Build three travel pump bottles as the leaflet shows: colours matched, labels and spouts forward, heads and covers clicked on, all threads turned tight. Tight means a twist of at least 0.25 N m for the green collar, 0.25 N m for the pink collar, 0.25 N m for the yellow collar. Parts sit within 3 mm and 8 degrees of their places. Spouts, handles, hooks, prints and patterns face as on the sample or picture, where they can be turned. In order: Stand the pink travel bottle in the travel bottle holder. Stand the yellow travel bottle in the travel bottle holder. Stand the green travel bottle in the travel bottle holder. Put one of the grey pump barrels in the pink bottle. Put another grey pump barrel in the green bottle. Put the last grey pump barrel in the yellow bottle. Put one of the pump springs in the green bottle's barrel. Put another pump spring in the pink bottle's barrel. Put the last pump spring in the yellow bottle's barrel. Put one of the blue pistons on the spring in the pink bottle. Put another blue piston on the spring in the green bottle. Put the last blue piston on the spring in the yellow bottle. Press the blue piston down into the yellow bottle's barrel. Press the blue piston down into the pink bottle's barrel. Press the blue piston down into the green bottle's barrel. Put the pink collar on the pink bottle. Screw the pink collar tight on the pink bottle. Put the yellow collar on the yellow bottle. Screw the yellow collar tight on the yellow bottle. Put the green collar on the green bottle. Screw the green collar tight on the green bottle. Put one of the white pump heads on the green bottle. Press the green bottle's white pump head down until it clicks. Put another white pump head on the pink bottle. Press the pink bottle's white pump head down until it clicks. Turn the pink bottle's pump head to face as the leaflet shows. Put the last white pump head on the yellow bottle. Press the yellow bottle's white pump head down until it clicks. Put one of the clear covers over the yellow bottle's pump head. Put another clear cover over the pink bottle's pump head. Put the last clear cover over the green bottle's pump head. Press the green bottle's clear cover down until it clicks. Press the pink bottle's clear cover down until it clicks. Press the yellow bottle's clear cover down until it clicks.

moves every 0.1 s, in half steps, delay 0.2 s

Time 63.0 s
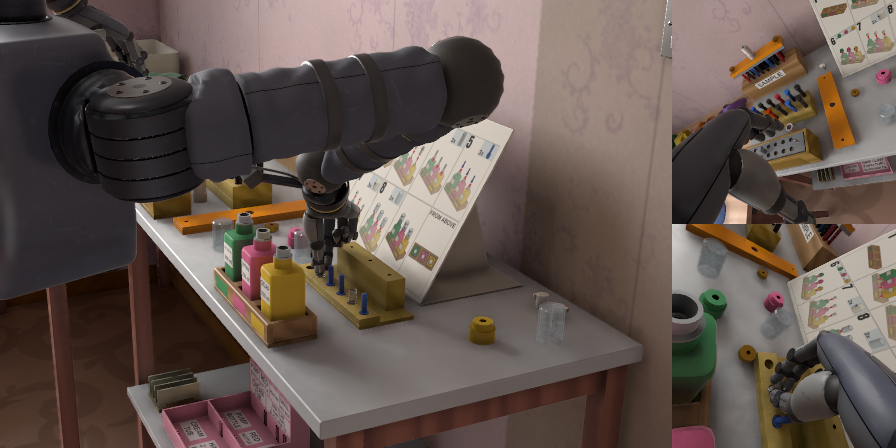C520 R495638592500600506510494599003t516538624i524556625m506555625r490540564l478539558e532551507 L408582647500600500427500431096t515512623i521394624m504394625r487393622l472396602e326580621

R492448492497494497500r500500497l500500498
R480432478489484497500
R466420463480476495500t500507498i499497499r499501498l500501498
R457418451473468492500e463394493
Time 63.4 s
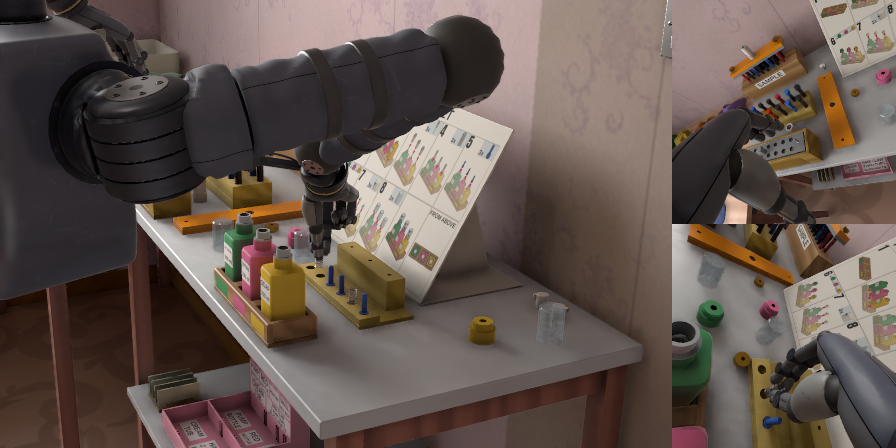C520 R494630591502600506508494600003t516537624i524556625m507555626r490540561l479540555e531544506 L408582647500600500427500431096t515512623i521394624m504394625r487393622l472396602e326580621

R449424445467464492500t500509498m499496498e467416490
R446434439464460495500i499496499r500501498l500500499
R443446438462458497500t500510497l500500498
R451466444467464500500i499495498m500495498r500501498
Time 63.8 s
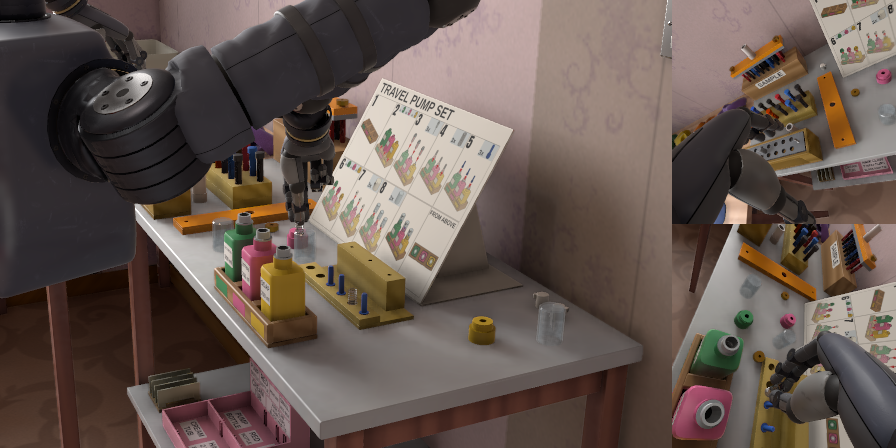C520 R486613581507599489486512598003t516537624i524556625m506555626r490541559l479541554e525522504 L408582647500600500427500431096t515512623i521394624m504394625r487393622l472396602e326580621

R463486458475474500500l500501499
R480498478486486501500t500509497r500501499l500501499
R494502493t500508498i499496499m500496498
R500502500498500500500t500506498i499497499l501500500
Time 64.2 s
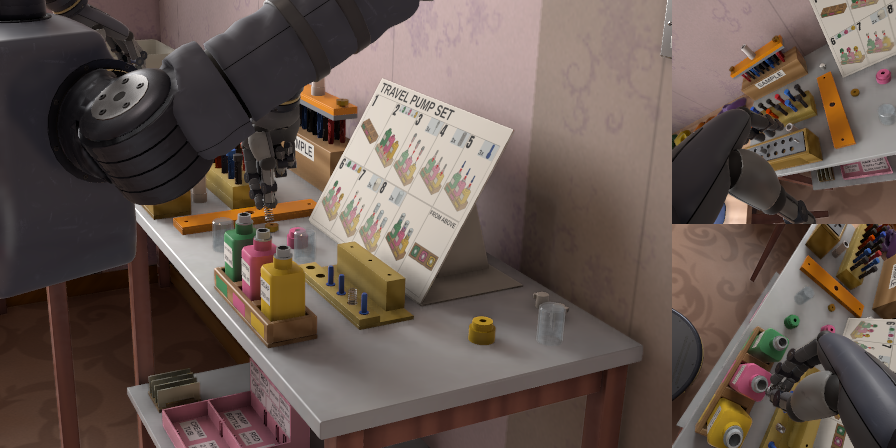C520 R476605569515594469463534587003t516538625i524556625m506555626r490542557l478541552e522518504 L408582647500600500427500431096t515512623i521394624m504394625r487393622l472396602e326580621

R500500500r500500501l501499501
R500502500m500497498
R499512502r500500502l500499501
R497520505
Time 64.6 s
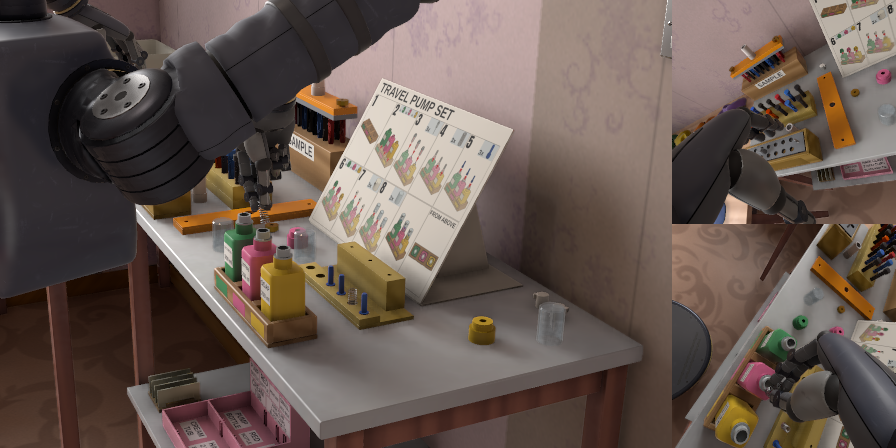C520 R475605568515593467461536585003t516537625i524556625m506555626r490542557l478541552e522518505 L408582647500600500427500431096t515512623i521394624m504394625r487393622l472396602e326580621

R498518509e494502516
R497510511
R494504510
R496504507502500501500
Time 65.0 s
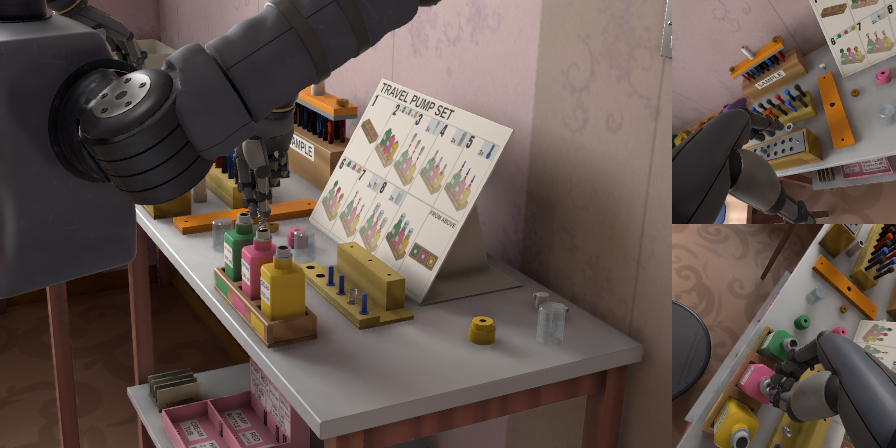C520 R475608569515593467461536585003t516537625i524556625m507555625r490542558l478541552e521519507 L408582647500600500427500431096t515512623i521394624m504394625r487393622l472396602e326580621

R502504500516500506500
R508506490528500512500
R510506481535500516500
R508506482535500516500
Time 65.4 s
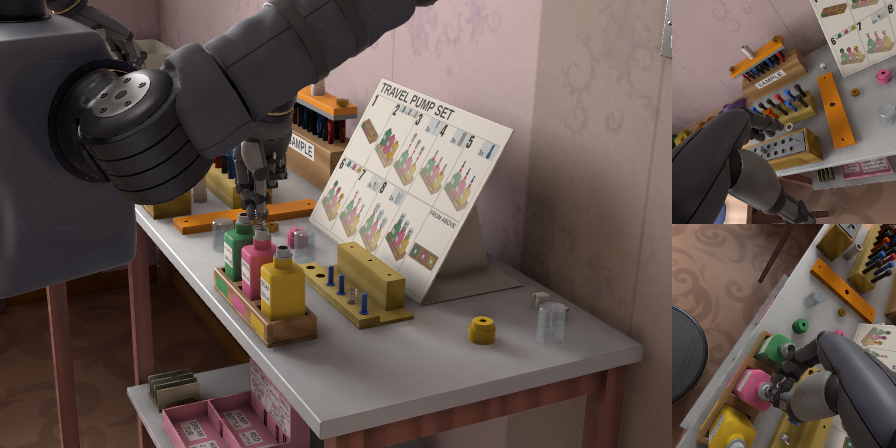C520 R474609571512596474460528587003t516537625i524556625m507555625r490543558l478541552e524521504 L408582647500600500427500431096t515512623i521394624m504394625r487393622l472396602e326580621

R506510484535500516500
R505514486533500515500
R504510491521500509500
R503504495507500504500
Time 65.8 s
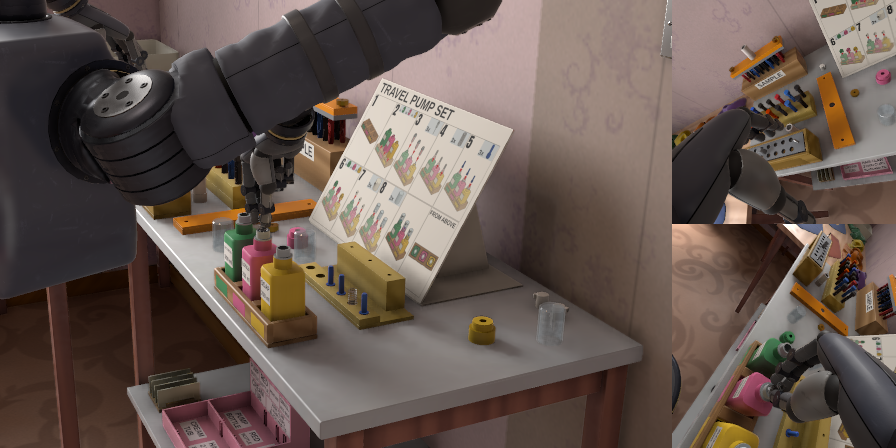C520 R475611568502600497459504591003t516537625i524556625m507555625r490543558l478541552e529526492 L408582647500600500427500431096t515512623i521394624m504394625r487393622l472396602e326580621

R500500500
hold
hold
Rt499507498m500497499l501500501
